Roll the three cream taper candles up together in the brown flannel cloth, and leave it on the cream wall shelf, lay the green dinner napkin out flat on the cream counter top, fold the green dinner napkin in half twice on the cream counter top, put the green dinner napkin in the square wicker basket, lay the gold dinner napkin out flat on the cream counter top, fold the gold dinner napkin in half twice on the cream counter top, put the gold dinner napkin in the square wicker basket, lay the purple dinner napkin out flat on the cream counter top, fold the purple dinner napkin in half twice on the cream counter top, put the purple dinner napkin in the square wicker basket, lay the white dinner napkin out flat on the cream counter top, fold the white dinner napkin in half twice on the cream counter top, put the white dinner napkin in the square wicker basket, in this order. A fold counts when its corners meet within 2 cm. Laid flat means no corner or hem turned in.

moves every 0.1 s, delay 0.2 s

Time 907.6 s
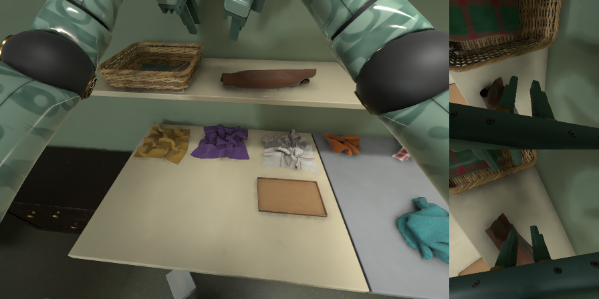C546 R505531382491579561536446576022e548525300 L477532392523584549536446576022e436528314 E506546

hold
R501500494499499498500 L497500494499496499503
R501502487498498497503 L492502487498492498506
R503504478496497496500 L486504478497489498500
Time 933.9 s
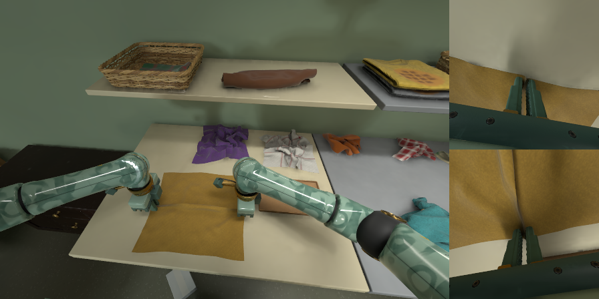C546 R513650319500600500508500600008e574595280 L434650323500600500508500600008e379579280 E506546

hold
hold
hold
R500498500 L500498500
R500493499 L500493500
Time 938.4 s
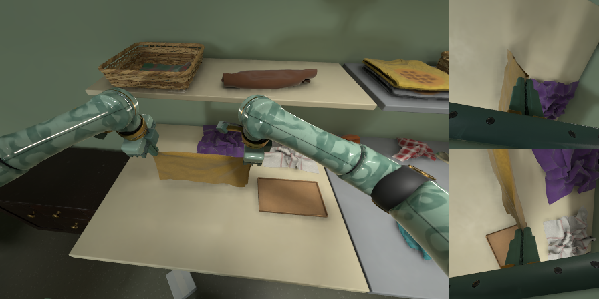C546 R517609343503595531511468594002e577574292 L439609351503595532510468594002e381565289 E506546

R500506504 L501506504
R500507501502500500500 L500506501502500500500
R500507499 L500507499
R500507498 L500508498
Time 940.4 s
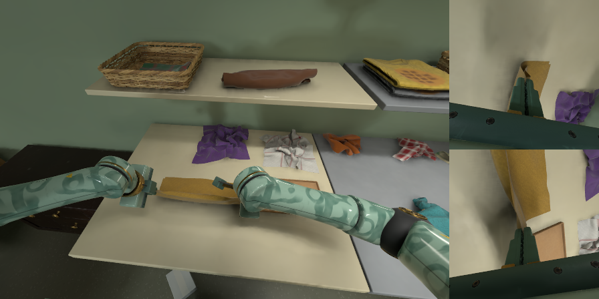C546 R515633320504592539511461591002e581591279 L437634327504592539510461591002e372573273 E506546

R498519482501500500500 L499518483502500500500
R498516483502500500500 L499516484
R498513483 L498513483502500500500
R498511482502500500500 L498511481
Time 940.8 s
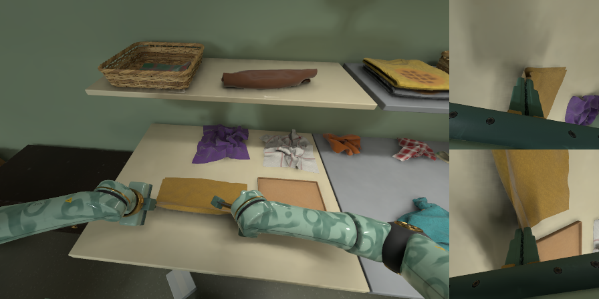C546 R514642312505591541510458590002e581596274 L436642320505591542510458590002e370575268 E506546

R499509481 L498510481502500500500
R499509482502500500500 L498509482
R499506486 L499506486501500500500
R499504490501500500500 L500504490501500500500
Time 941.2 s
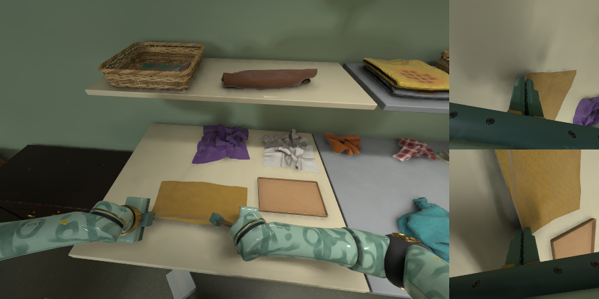C546 R513647305505590544510456589002e581600270 L435647312505590544510456589002e369576263 E506546

hold
hold
hold
R500499500500500500513 L499499500500500500513
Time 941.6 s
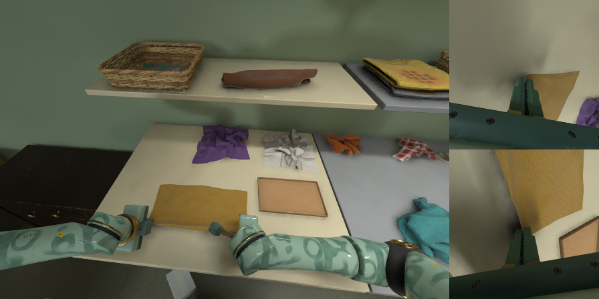C546 R512648301505589545510455589002e581602267 L435649308505589545510455589002e368576261 E506546

R500498500500500500528 L499498499500500500528
R500496500 L500496499
R500497498 L500499496499500500503
R500496498 L500498497
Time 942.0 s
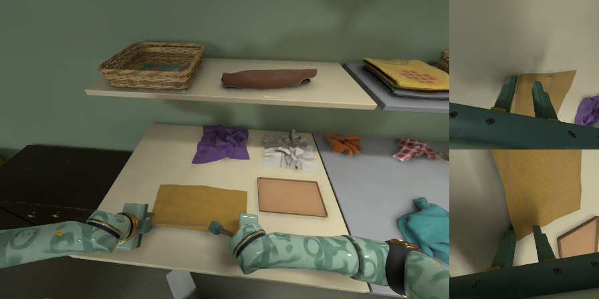C546 R512648301505589545510455589030e581602267 L434648309505589545510454588029e368575261 E506546

R500495499498500500503 L500496499498500500500
R500491500495500500500 L500491500495500500500
R500485501492500501500 L500485500492500501503
R500479501490500501500 L500479500490500501500
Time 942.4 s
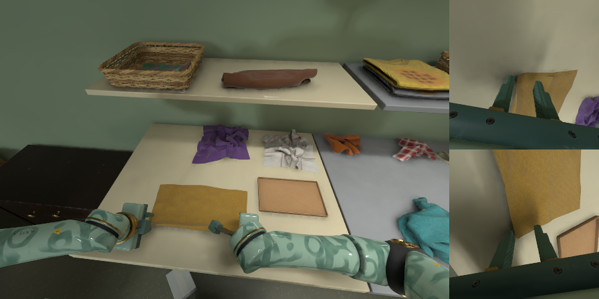C546 R512646301505590543510457590033e581602268 L435646308505590543510457590032e368575261 E506546

R501475501489500501503 L500475500489500501500
R500478500489500501500 L500478500489500501500
R499484499489501501503 L501483501489501502504
R498492499492506502500 L502490504491507502500
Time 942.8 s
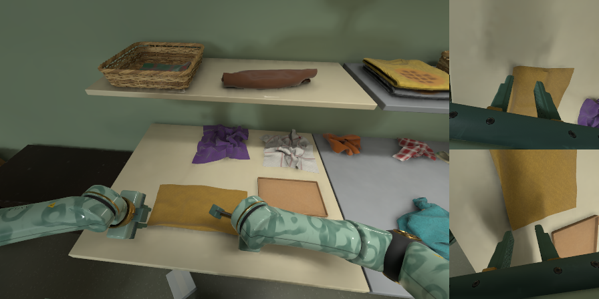C546 R513636301503596529511471595036e580599271 L434637308503596529510470595035e367571265 E506546

R497497500497512503503 L504495507495513502504
R495499499499516503500 L506497510497516503500
R492500499500517503504 L508498513498517503503
R489500499500517503500 L510498516498517503500
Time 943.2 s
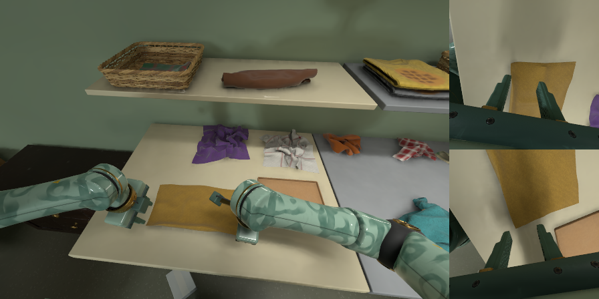C546 R511633301502598520524480595042e579596275 L436634310503598518524481595043e369570270 E506546

R487500499499517503500 L512498518497517503503
R485500499499517504500 L513498519497517503500
R485500499500517504506 L514499519498518502503
R484500499500518504500e484502502 L515499518498518502500
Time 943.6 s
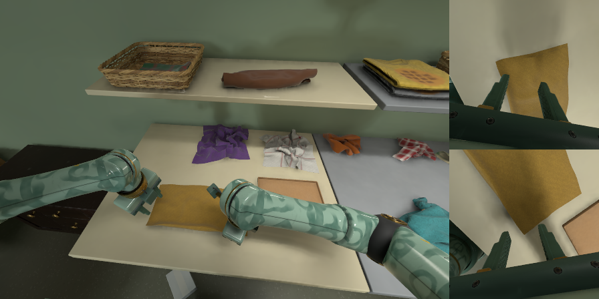C546 R506634301503598519548482586046e575596278 L440633318503599513548487587049e374573277 E506546

R484500499500518504503e484502501 L515499517498517503503
R485500500499517503500e485501502 L514499515498517503500
R485500500499516503503 L514499513498517503503
R485500501500516503500 L515500511498517502500
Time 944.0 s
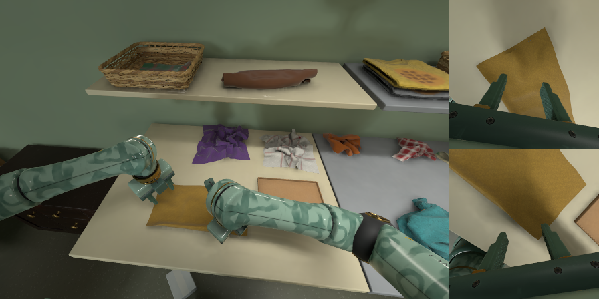C546 R500634301502598518570486570055e568596279 L447633326502600509570493571055e382576285 E506546

R485501501501516503500 L517501510499516501503
R483501502501516504500 L519502509499516501500
R482502503500516504505 L520503508499517501500
R482503503500517503500 L522504508499517500500
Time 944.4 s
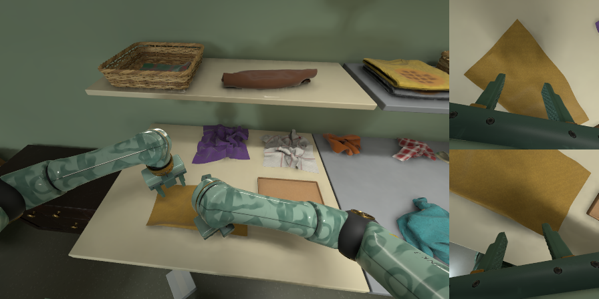C546 R493635302502598517586489550058e562596280 L453634330501600506586496551061e390578291 E506546

R481503503501517503503 L523505507499517500505
R481502503501516503500e481503496 L523505506500516501500
R482503503500516503500 L523505506500516501503
R483503503500515503500 L521505506499516500500
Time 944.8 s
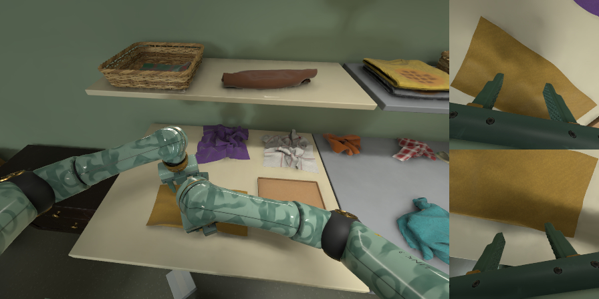C546 R485636303502598517596493527066e554596281 L463636334501600503596498528066e399580296 E506546

R484503503501515503505 L520504505499515500500
R486502502501514503500 L517504504500514500500
R489502502501512503503 L514503503500512501505
R492501501500510503500 L510503502499511501500
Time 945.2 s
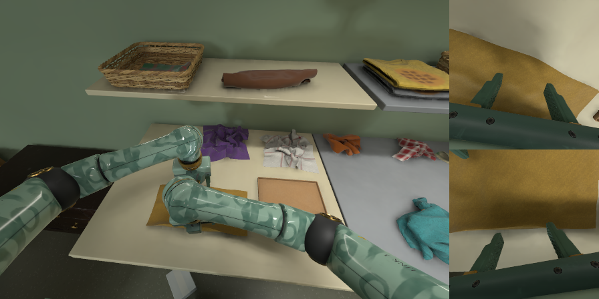C546 R478638305503598517600497504071e546597279 L472638336501600501600499504069e408582300 E506546

R495501501500509502500 L507501501499509500500
L503500500500505500500
hold
L500500499
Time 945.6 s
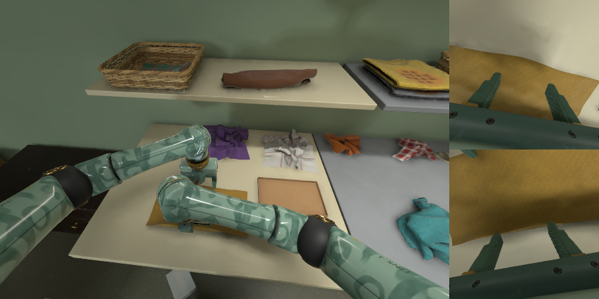C546 R474638306502599517599500489074e542597278 L476639337500600500599500489074e414583301 E506546

hold
R500499500500501500500
hold
R500501499 L499501500
R500505499 L499505500
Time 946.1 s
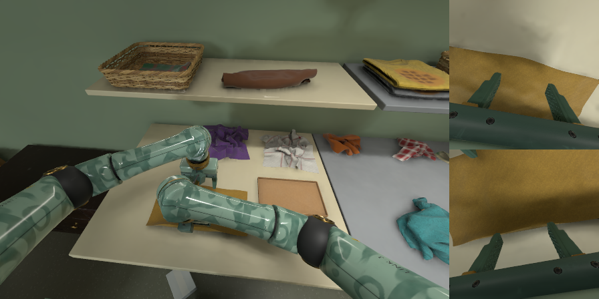C546 R474638306502598517599500489074e542597278 L476639337500600500599500489074e414583301 E506546

R499510500 L499510501
R499514500 L498514501
R499516500 L498515501
R499515500 L499515501
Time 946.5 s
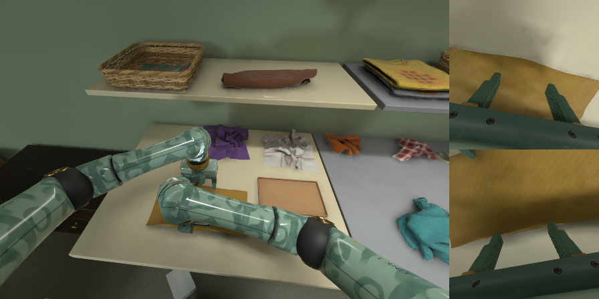C546 R474641306502599517599500488074e542598278 L476642337500600500599500489074e414584301 E506546

R499513499 L500513501
R500511499 L500511500
R500508500 L500508500
R500505500 L500506500
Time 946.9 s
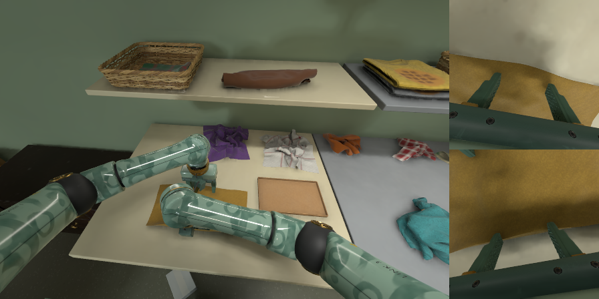C546 R474647306502599517599500488074e541599276 L475648338500600500599500489074e415587299 E506546

R500503500 L500503500
L500502499
hold
hold
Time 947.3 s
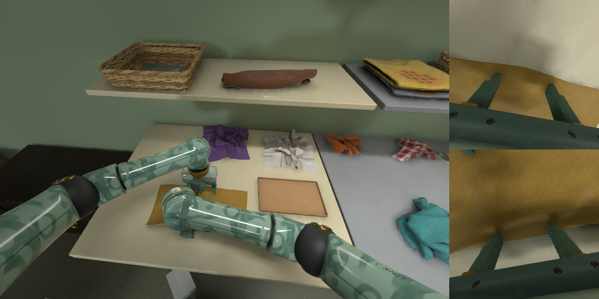C546 R474650306502598517599500488074e541600276 L475651338500600500599500489074e416588299 E506546

hold
R500501500
R500502500
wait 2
R500502500500500501490 L500502499500500499490
R500502500500500501490 L500502499500500499490
hold
L500502500499500500503
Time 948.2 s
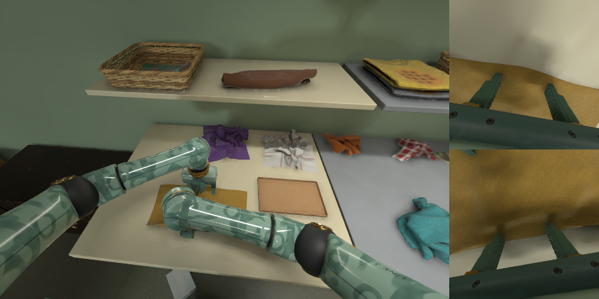C546 R474650306502598517599500488064e541600276 L475651338500600501599500489064e415588299 E506546

R500502499500500500493 L500502500499500500493
L500502500500500499490
hold
R500502500 L500502499500500500500
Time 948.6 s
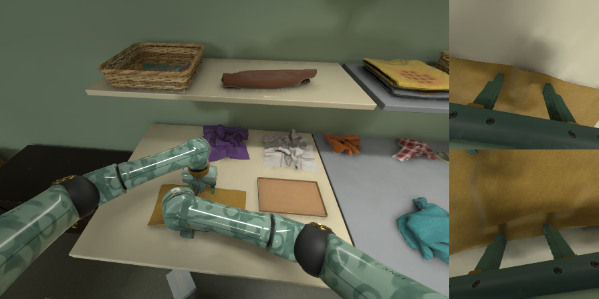C546 R474650306503598517599499489057e541600276 L475651338500600500599500489057e416588299 E506546

L500502499500500500503
R500502500500500501492 L500502499500500500493
L499502500500500500490
R500502500500500500503
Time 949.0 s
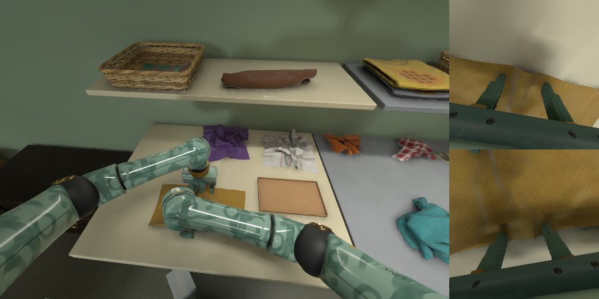C546 R474650306502598517599499489050e541600276 L475651338500600500599500489057e416588299 E506546

hold
hold
R500502500500500501490 L500502500500500499493
R500502500500500501490
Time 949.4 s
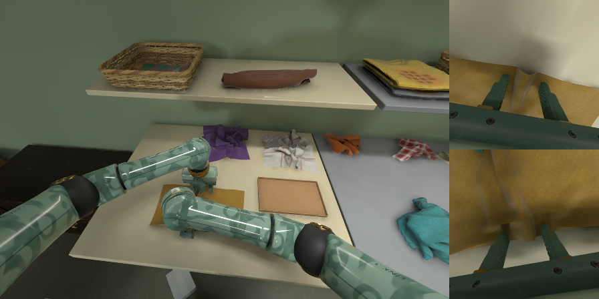C546 R474650306503598517599499489053e541600276 L475651338500600500599500489050e416588299 E506546

hold
hold
R500502500500500500492 L500502499500500500492
hold
R500502500500500501503 L500502500499500500503
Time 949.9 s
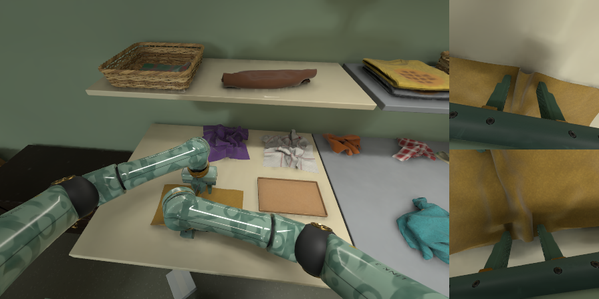C546 R474650306502598518599500489043e541600276 L475651338500600500599500489043e415588299 E506546

R500502500500500501493 L499502500499500500493
R500502500500500500490 L499502500500500500490
hold
R500502499500500500503
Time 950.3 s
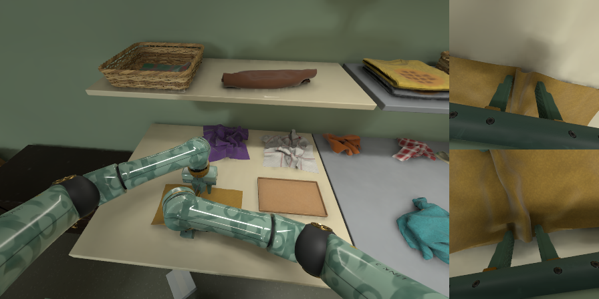C546 R474650306502598518599500489028e541600276 L475651338500600500599500489036e416588299 E506546

R500502499500500501493 L500502499500500500493
R500502500500500501490
hold
hold
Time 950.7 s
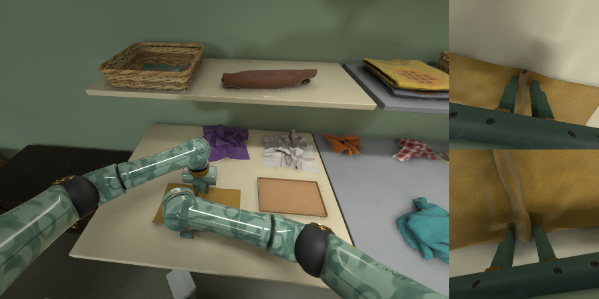C546 R474650306502598518599500489023e541600276 L475651338500600500599500489022e416588299 E506546

R500502500500500500493 L499502499500500500492
hold
hold
R500502500500500500494 L499502500499500500495
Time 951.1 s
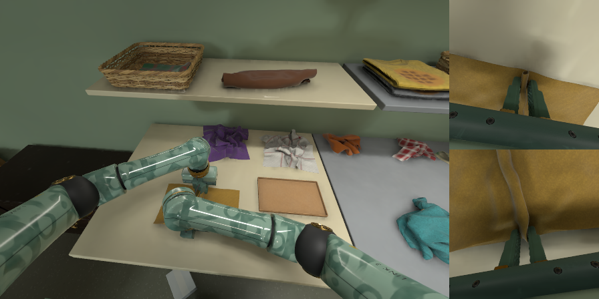C546 R474650306502598518599500489014e541600276 L475651338500600500599500489014e416588299 E506546

hold
R500502500499500500503 L500502500500500500500
hold
R500502500500500500495 L500502500500500500495
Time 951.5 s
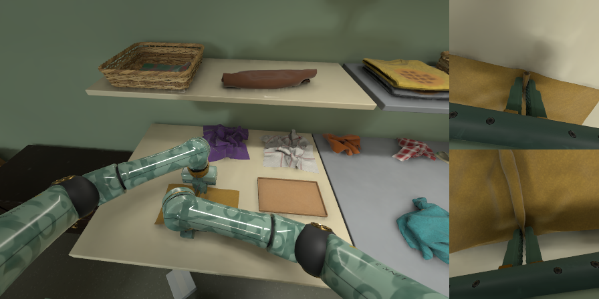C546 R474650306502598518599500489007e541600276 L475651338500600500599500489008e416588299 E506546

R500502500500500500495
hold
hold
hold
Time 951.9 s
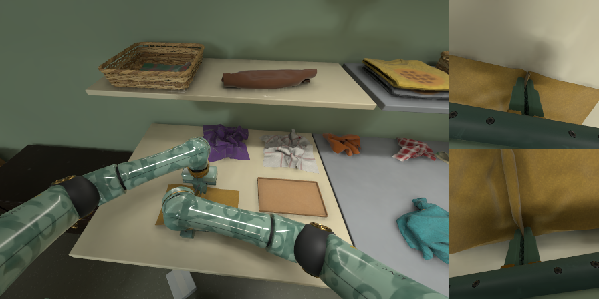C546 R474650306502598517599500489003e541600276 L475651338500600500599500489003e416588299 E506546

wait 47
R500498500 L499498500
R500493500 L499493499
R500485500 L500486499
R500480499 L500481499
R499479500 L500479499
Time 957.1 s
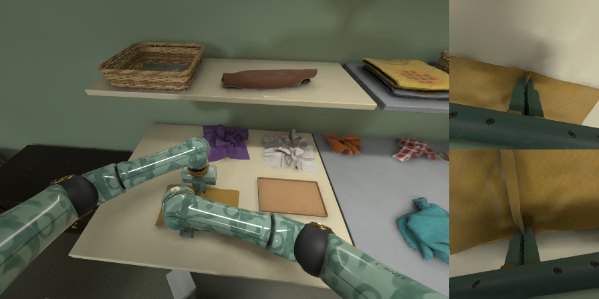C546 R474649306502599517599500489003e541599275 L475649338500600500599500489003e415587298 E506546

R499480501 L500479500
R499484500 L500484500
R500489500 L500489499
R500494500 L500494499
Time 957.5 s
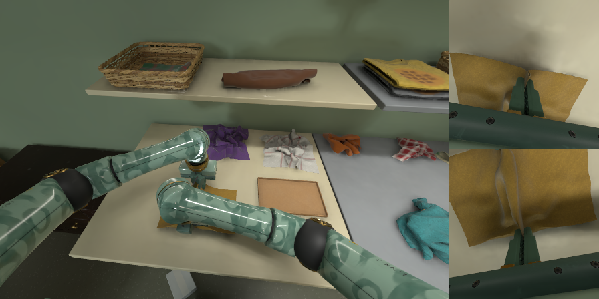C546 R473640306502599517599500489003e541598277 L475641338500600500599500489003e413584301 E506546

hold
hold
hold
R499496499501500501500 L499496499
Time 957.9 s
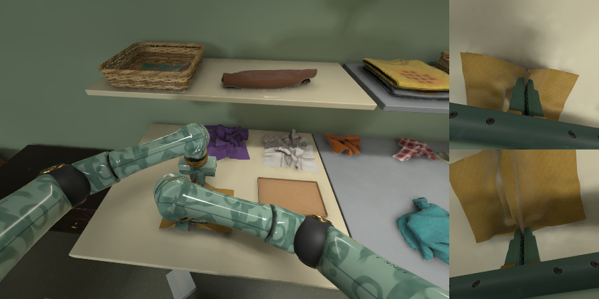C546 R473637306502599517599500489003e540597278 L475638338500600500599500489003e413582302 E506546

R498491499 L498491499500500501500
R498485498500500501500 L498485498
R497480498500500502500 L497480498500500502500
R495476498500500502500 L495476498
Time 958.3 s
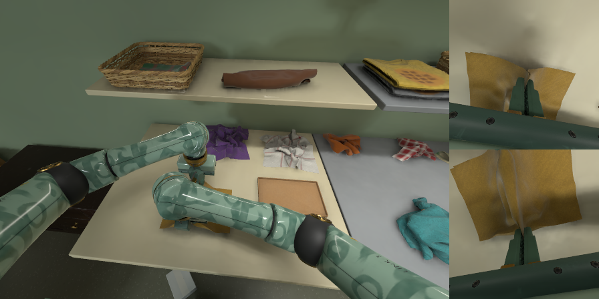C546 R473635306501598518599501489003e540596279 L474635338499600500599501489003e412581302 E506546

R495475498500500502500e498484513 L495475497500500502500
R494478497500500502500e500480517 L494478497500500502500
R494482497500500502500e501478517 L494481497500500503500
R492485497500500503500e499481514 L492485497500500503500
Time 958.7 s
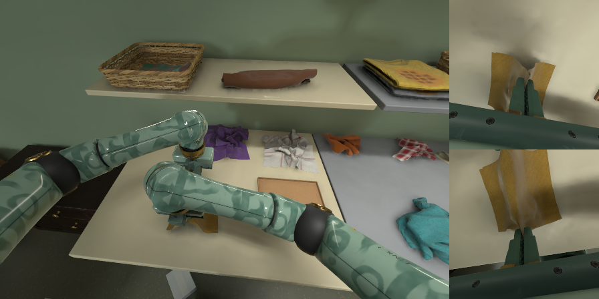C546 R471625305498598518599504489003e540592282 L473625337497600501599503489003e410575304 E506546

R489487497500500504500e497488508 L489487497500500504500
R486489495500500504500e493495502 L486489495500500505500
R483488495500500505500 L483489495500500506500
R481489494500500506500 L481490495500500505500
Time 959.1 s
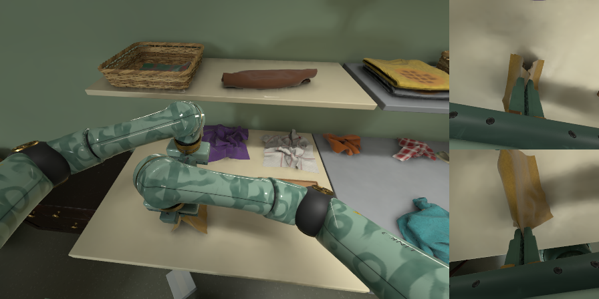C546 R466618304494598518599509489003e539584288 L468619335492600501599508489003e408569306 E506546

R480491494501500506500 L480490494500500505500
R479492494501500506500 L480492494500500506500
R480492494501500505500 L479493495500500506500
R481494495500500505500 L480495495500500506500
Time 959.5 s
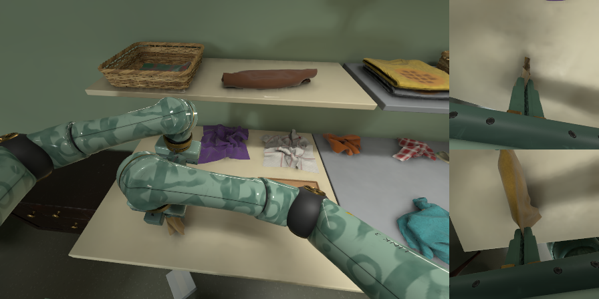C546 R458614302486597519598517489003e535583287 L460615333484599502598516489003e403564306 E506546

R482497496501500505500 L481496496501500505500
R482498496501500506500 L483498497501500505500
R483499496500500505500 L483500497500500505500
R483500497500500505500 L483501497500500505500
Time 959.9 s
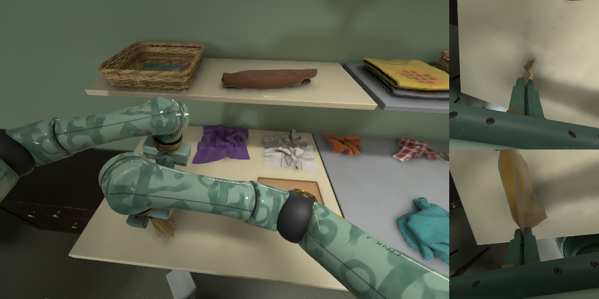C546 R450612300479596520596524489003e530583285 L451613332477597503597524489003e398560304 E506546

R483501497501500505500 L483501497500500504500
R483501496501500504500 L483501497500500504500
R484501497501500504500e493498498 L484501497501500505500
R486501498500500504500e497495501 L486501498501500504500
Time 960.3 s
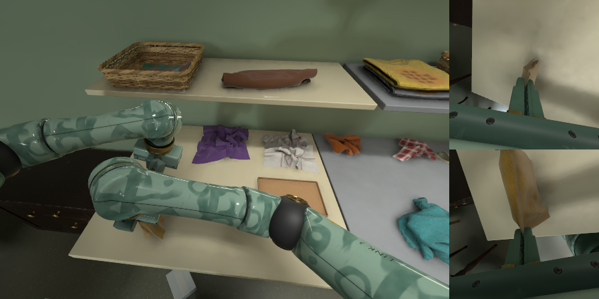C546 R442613299472594521595530489003e526584283 L444613331470595503595530489003e394559302 E506546

R488501498500499504500e499494503 L488501499500499504500
R492501498501500504500e500496503 L491501499500499503500
R495500499501500503500e501498502 L494500499501500503500
R497499499 L497500499
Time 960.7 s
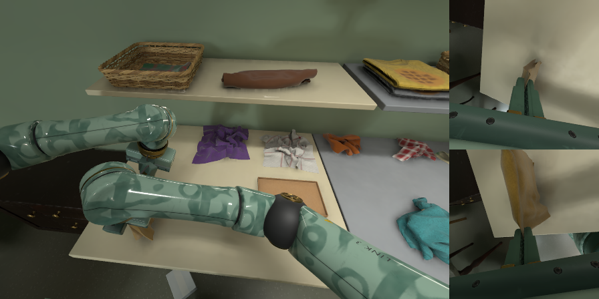C546 R436613298467592521593535489003e523583283 L438614330465593504593536490003e391558301 E506546

hold
hold
hold
hold
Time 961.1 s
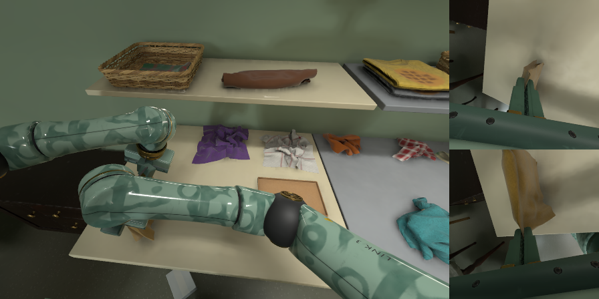C546 R435613298466591522592537490003e523582283 L437614330463593504592537490003e391558301 E506546

hold
hold
hold
hold
